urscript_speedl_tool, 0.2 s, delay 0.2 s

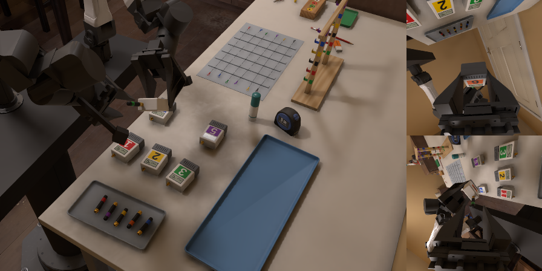R -138 546 585, 38 63 68, -58 73 -35, 40. L -74 625 683, -16 28 -95, 92 -30 -24, 49. Camera 811, 3 73 68, 100 -4 0

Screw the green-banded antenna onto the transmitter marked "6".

speedl(in_tool([-0.034, 0.006, 0.075, -0.05, 0.02, 0.02]), a=5) # right
rq_move(195) # right
speedl(in_tool([0.000, 0.000, 0.000, 0.00, 0.00, 0.00]), a=5) # left
rq_move(103) # left
